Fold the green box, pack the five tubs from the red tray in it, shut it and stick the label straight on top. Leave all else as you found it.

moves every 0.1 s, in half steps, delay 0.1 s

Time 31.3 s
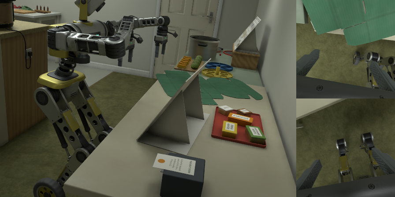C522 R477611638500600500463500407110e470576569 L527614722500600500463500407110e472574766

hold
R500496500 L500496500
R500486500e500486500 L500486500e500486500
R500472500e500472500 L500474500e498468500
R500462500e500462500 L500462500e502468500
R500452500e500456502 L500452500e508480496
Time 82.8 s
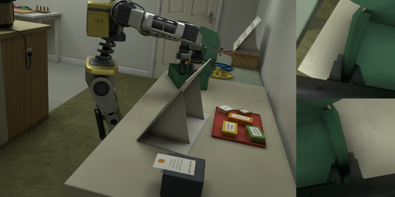C522 R575637657501600499515499401035e550557594 L566638722501600500515500401034e501578754

hold
R500478500 L500482500500500502500
R500440498 L498450500
R497410488502500502500 L494422502
R487398473 L490410501
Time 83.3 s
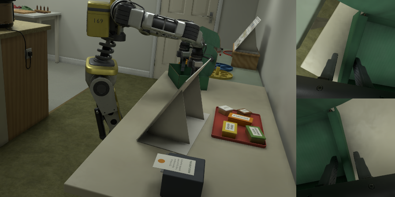C522 R575628656501600499515499401035e551551590 L565630722500600500515500401034e501574756

R475412451502500500505e496444432 L476418503498498500503
R456446422504500498500 L452432503496498498500
R443472403506498496513 L428452502494500494505
R441484399508498494500 L414472499492498492500
R439488399510500495512 L408486499490498493505e417478550
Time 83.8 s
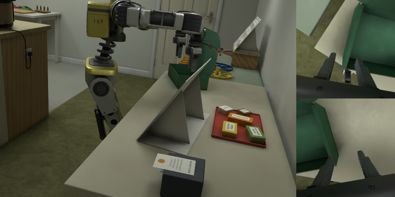C522 R567611640502600503516503401053e547542569 L555612723504600498516497401042e494570763

R439490399510500497500 L406488501490498493500
R439490397510500497505 L406488501490498493503
R439490397510500497500 L406488499490498493500
R454492421508498496500 L428490498492500494500
R478496465 L466496500
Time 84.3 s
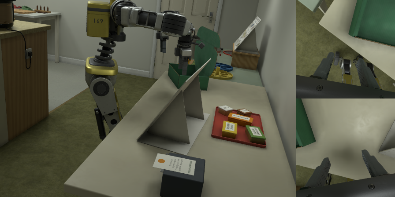C522 R549607609508599515517513402070e519543533 L527607722512599489517487402050e465558776

R496502494
hold
hold
R498500498
hold
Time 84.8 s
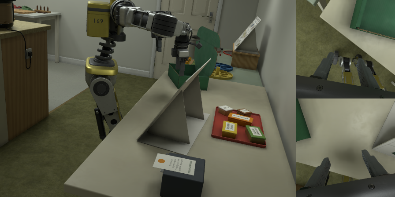C522 R548607607508598515517514403070e518543532 L525607722513598488517486402050e464557777

L498500502
hold
hold
hold
B500500502
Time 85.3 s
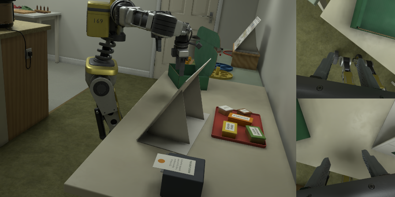C522 R548607607508599515517514402070e518543532 L525607722513598488517486402050e464557777

B500500508
B500500516
L500500500 B500500525
R500500502 B500500533
L500500500500498500500 B500500541
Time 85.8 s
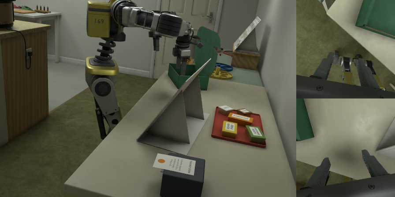C522 R550607613507599516523514404070e523543535 L520607726514598489522486404050e458557777

B500500548
L498500502 B500500555
B500500561
R500500502 B500500566
B500500570
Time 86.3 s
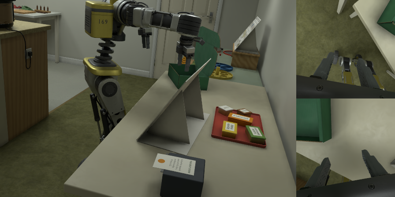C522 R555607633504599517543514411070e544543550 L502607738516598492543486411050e432557775

B500500574
B500500577
B500500579
B500500580
B500500581
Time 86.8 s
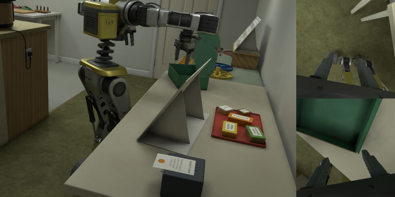C522 R554607666498599517569514429070e572543587 L470607749518598497569486429050e389557759

B500500580
B500500578
B500500575
B500500571
B500500567
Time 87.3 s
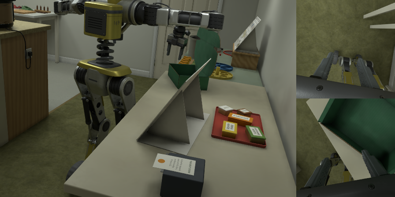C522 R544607694493599516587514453070e584543624 L440607748518598503587486453050e359557735

B500500562
B500500556
B500500549
B500500543
B500500535
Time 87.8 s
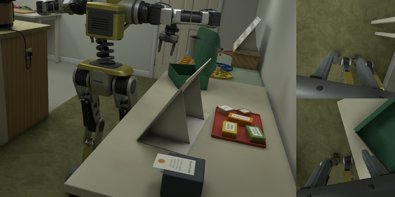C522 R532607712490599514595514472070e586543651 L419607743517598506595486472050e343557713

R502500498 L502500500 B500500527
B500500519
B500500510
B497500503
B486500500
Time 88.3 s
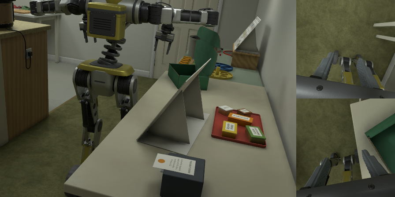C522 R528607716489599513596514478070e585543659 L413607740516598507596486478050e339557705

B471500500
B457500500
B449500500
B446500500
B450500500
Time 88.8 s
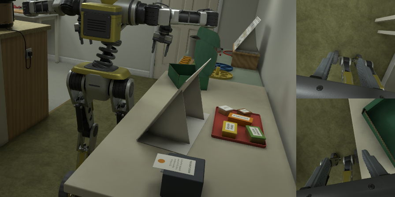C522 R523607693489599513596514478070e580543636 L408607718516598507596486478050e334557683

B459500500
B473500500
L502502504 B489500500
hold
hold
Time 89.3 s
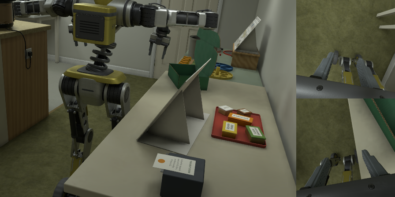C522 R520607680489598514596514478070e577543623 L405607705516598507596486478050e331557670

hold
hold
hold
hold
B500500497
B500500485
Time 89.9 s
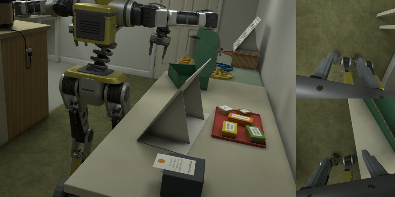C522 R520607681489599513596514477070e577543624 L405607706516598507596486477050e331557671

B500500468
R502500498 L502500500 B501500452
B501500442
B501500437
B501500437
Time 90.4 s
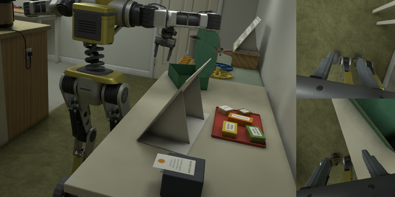C522 R529607671491599515592514464070e578543606 L418607711517598505592486465050e340557687

B500500442
B500500453
B500500468
B500500486
R500500502 L498500500
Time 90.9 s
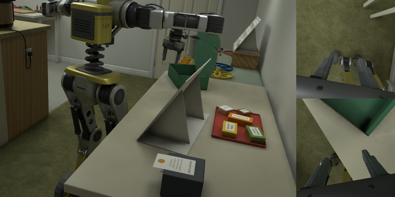C522 R539607653494598516583514447070e574543580 L439607715517598501583486447050e358557707

L498500500
hold
hold
R544510472
R585520444500502500500
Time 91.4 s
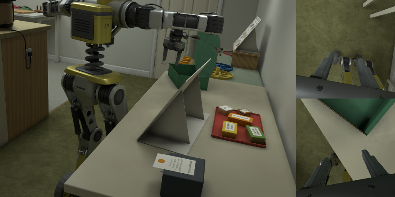C522 R539607653494599516584514447070e574543580 L439607715518598501583486447050e357557707

R602526431496516500500
R602526431492530498500
R602524431490542497500
R600524429490550495500
R598522427490552493500
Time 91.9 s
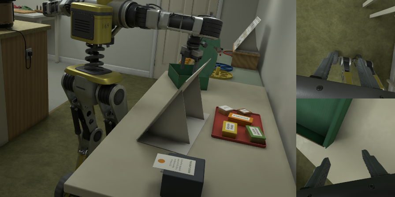C522 R568614634499599512567510427070e565544556 L439607715518598501583486447050e357557707

R596518423490552493500
R590512417492552492500
R583510408494552492500e470502462
R575504402495554490500e468506458 Le500502500
R569500397495552490500
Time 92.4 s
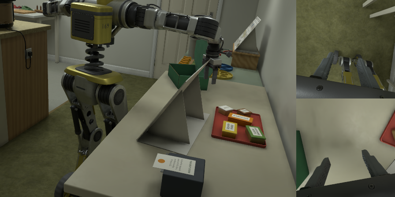C522 R594618611509600503523501403070e558545545 L439607715518598501583486447050e357557707

R567500397497552488500
R566502393497552488500
R558506391499550486500
R544512388499548486500e468504470 Le502500500
R524520385499536490500e462506468
